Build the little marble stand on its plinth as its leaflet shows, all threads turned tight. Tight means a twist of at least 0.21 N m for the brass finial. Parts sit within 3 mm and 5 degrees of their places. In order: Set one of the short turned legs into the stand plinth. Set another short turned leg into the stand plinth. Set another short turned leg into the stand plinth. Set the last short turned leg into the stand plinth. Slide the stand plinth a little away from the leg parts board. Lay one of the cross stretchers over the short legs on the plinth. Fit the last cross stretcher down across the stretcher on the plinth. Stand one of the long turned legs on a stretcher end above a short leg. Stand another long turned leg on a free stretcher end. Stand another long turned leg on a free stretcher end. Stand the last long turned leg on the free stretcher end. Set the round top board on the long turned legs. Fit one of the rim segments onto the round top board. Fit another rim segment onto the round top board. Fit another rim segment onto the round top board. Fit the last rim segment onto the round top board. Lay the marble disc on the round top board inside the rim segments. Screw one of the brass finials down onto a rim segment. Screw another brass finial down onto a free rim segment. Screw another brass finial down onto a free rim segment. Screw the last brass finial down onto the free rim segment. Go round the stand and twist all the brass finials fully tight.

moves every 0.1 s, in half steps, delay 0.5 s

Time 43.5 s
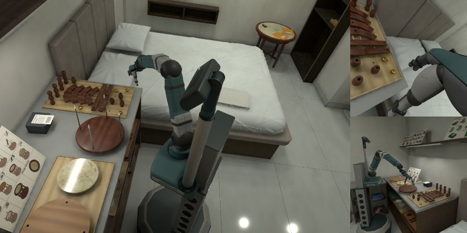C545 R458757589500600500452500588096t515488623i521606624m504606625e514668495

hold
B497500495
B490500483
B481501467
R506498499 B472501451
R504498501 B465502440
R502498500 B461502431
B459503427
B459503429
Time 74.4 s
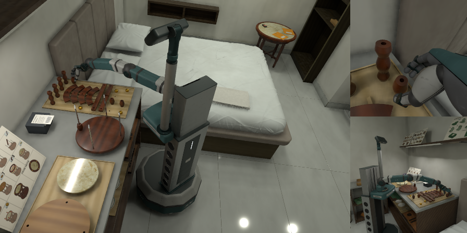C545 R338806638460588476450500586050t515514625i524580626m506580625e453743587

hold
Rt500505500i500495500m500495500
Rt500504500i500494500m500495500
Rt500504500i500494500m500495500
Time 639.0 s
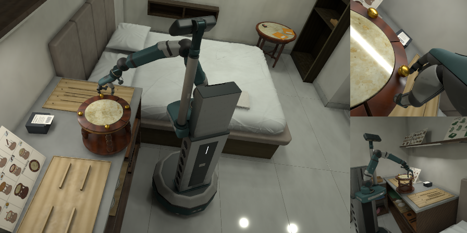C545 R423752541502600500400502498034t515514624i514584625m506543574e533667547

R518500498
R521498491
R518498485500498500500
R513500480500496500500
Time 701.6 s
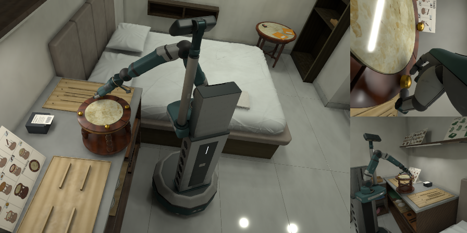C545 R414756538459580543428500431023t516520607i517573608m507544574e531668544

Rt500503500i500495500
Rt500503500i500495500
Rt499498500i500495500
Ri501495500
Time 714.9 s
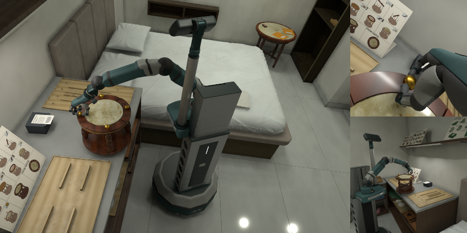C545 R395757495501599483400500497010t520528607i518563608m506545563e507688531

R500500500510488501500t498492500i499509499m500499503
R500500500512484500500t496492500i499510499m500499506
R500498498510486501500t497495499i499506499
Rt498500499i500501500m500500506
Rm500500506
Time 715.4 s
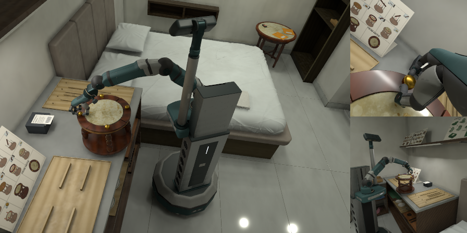C545 R395757496501599486400500492015t521525607i518566608m506545563e507688531

R502500498
Rm500500503
hold
R500498502t499499500i499502500
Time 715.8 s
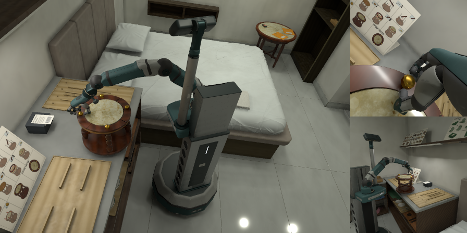C545 R395757496502600493401500484025t517519606i517574607m506544569e506689531

R500490502
R502476500500498502500t500499500i500501500
R508454497502494502500
R517438492506488503500
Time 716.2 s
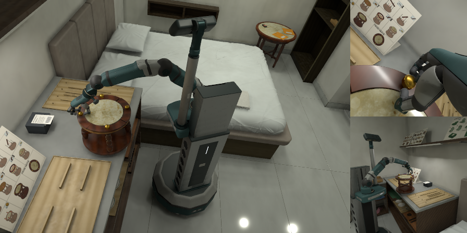C545 R395757496502600493401500484023t517520606i517573607m506544574e506689531

R541438478513474508500
R566452465520462511500
R579472457524454515500
R579492457526452517500
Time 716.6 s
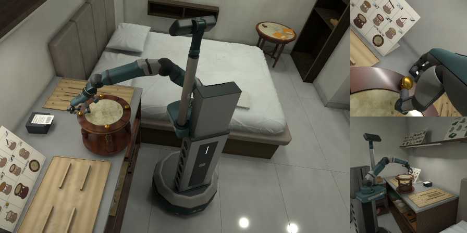C545 R395753496501600494402500482024t516519606i517574607m506544574e507688531

R577506457526452517500
R579510455524452517500
R579514457524454517500
R577518459524454517500
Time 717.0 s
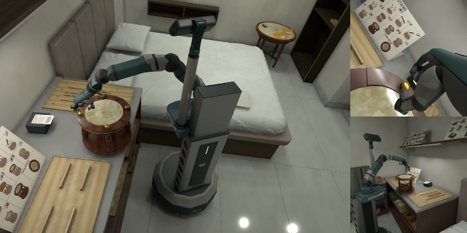C545 R406742490493600506409496459024t517519606i517574607m506544574e518678531

R568518465520460515500
R556514468516468514500
R539510477511478509500
R524506485509486505500
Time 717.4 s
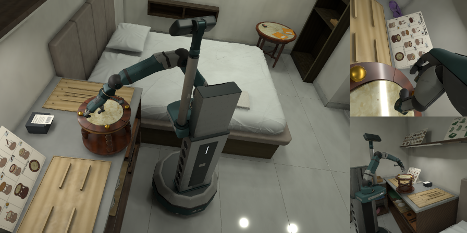C545 R422744482475595518429495429024t517519606i517574607m506544574e530670531

R513504492
hold
R502498500500500500500
hold
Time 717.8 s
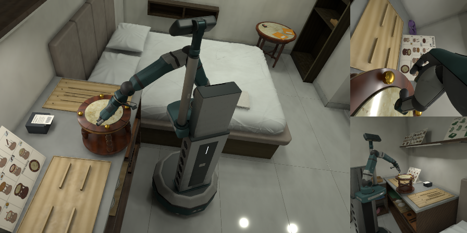C545 R433747477460589522449499414024t517519606i517574607m506544574e538666531

R500500500
R500502498500498502500t500502500i500497500m500500499
R500506498503496506500t500499500i499500500m500500501
R502514500505490509500t500502500i500498500m500500499
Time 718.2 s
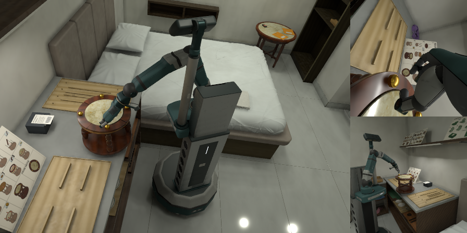C545 R434747476459588523452500413024t517519606i517574607m506544574e538666531

R502522500506486513500t500501500i500501500m500500501
R502528500508486517500t500501500
R502530500506486515500
R502528500505492509500
R500524500
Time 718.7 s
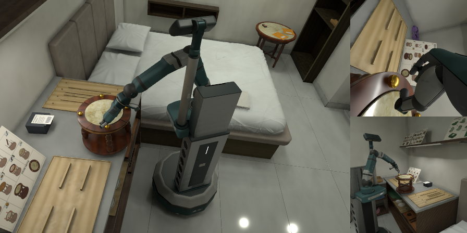C545 R434749476455586523455500411024t517520606i516573607m506543574e538666531

R500516500
hold
hold
Rt500505500i500495500
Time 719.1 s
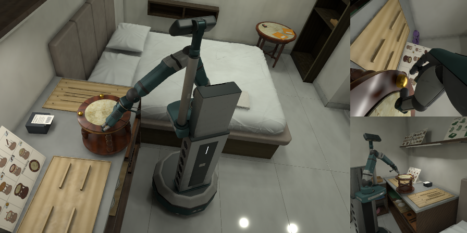C545 R434754475445580522463500407023t517521606i517574607m506544574e538667530

hold
Ri501495500
Rt500498500i501495500
Rt500497500i501495500
Ri500495500
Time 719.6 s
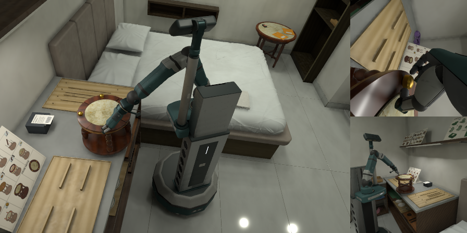C545 R434756475445580522463500407023t517521606i517574607m506544574e537667529

Ri500495500
Ri500495500
Rt500502499i500499499
Rt500506498i501496497m500500497
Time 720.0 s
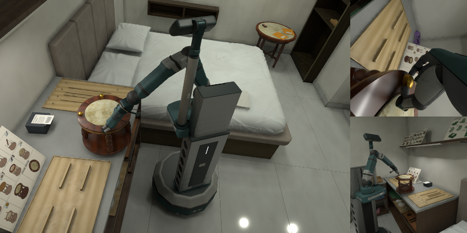C545 R434756475445580522463500407017t517523607i518567608m506544574e537667530

Rt501511497i502492495
R502500500t501512496i502489494m500500497
Rt501510497m500500497
Rt501512496i502486494m500500497
Rm500500497
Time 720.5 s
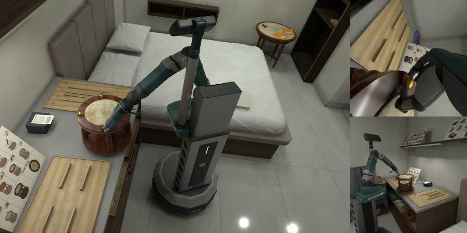C545 R434756475445580522463500407016t517522606i518563608m506543574e537667529

Rm500500497
Rm500500497
hold
R498502498495506493500m500500497
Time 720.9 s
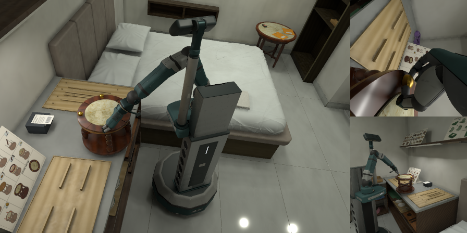C545 R434756476445580522463500407012t517526606i518563607m506544570e537667530

R498502498492514485500
R498502498489518481500
R498502498489520479500t502511494m500501498
R498502500489520479500
